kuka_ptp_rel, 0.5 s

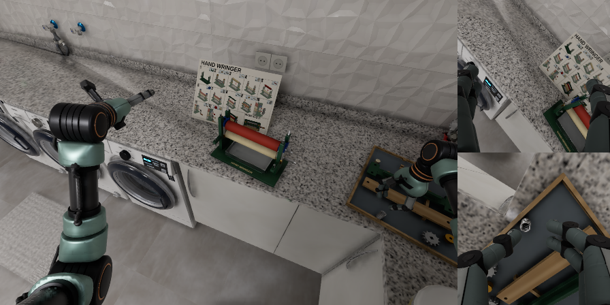R joints 21 43 69 43 -97 -25, 484 -539 109, -1 6 -100, 98 19 0, 30, tips 0 -24 146, 12 23 147, -12 23 147. L joints 22 11 122 4 -83 126, 633 286 385, 87 7 -49, 29 -87 40, 126, tips 0 75 145, 12 -74 147, -12 -74 147. Torso joints 898. Base. Head 0 49. Camera 132 -1 757, 66 0 -75, 0 -100 0

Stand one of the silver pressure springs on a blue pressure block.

R: PTP_REL {A1 -1.19, A2 1.58, A3 -1.34, A4 1.42, A5 1.31, A6 -7.10}
R: GRIP(30.0)
L: PTP_REL {A1 0.02, A2 -0.07, A3 -0.03, A4 -0.05, A5 0.00, A6 -0.05}
